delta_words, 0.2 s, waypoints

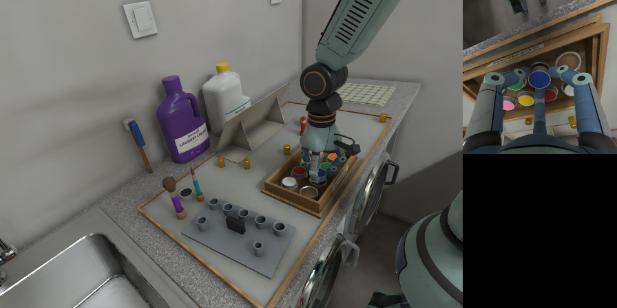R 170 423 502, 1 100 -1, -100 1 1, 33, tips 0 -25 147, 21 12 147, -21 12 146. Base. Camera 475, -8 55 83, 99 15 0

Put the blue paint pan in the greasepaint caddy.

R down 9 near 1 close 15t500507497i493495497m507496498 B499500500
